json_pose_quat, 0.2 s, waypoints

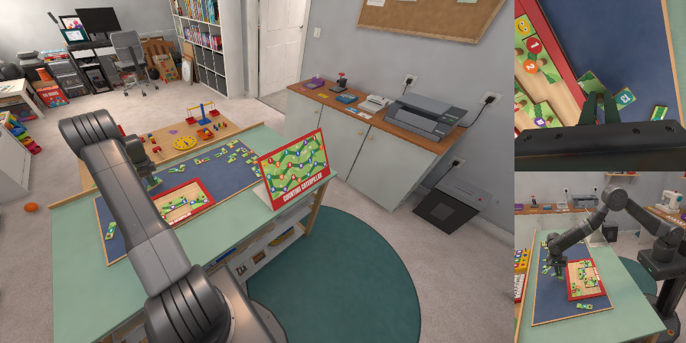R 733 -50 836, 0 0 -100, 95 -31 0, 10. Base. Head -38 44. Camera -101 -51 1538, 57 -44 -69, -61 -79 0
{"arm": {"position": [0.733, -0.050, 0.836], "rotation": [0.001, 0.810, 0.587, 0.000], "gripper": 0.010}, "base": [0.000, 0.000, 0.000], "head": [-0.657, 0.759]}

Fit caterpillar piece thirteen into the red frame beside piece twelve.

{"arm": {"position": [0.693, -0.020, 0.842], "rotation": [-0.001, 0.706, 0.708, -0.001], "gripper": 0.000}, "head": [-0.654, 0.760]}
